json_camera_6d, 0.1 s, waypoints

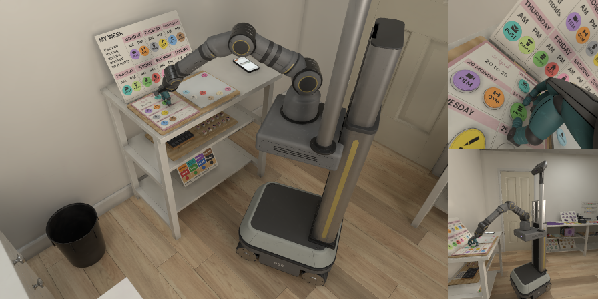R -255 -205 1483, 0 73 68, -49 -60 64, 15, tips 14 19 91, 14 56 91, 5 37 57. Base. Camera 877, -1 -73 -68
{"arm": {"position": [-0.255, -0.205, 1.483], "rotation": [-0.874, 0.333, -0.353, -0.485, -0.596, 0.640], "gripper": 0.015, "thumb": [0.014, 0.019, 0.091], "index": [0.014, 0.056, 0.091], "middle": [0.005, 0.037, 0.057]}, "base": [0.000, 0.000, 0.000]}

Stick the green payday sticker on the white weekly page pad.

{"arm": {"position": [-0.255, -0.207, 1.481], "rotation": [-0.877, 0.331, -0.350, -0.481, -0.597, 0.642], "gripper": 0.017, "thumb": [0.014, 0.017, 0.091], "index": [0.014, 0.057, 0.091], "middle": [0.005, 0.037, 0.057]}, "base": [0.000, 0.000, 0.000]}
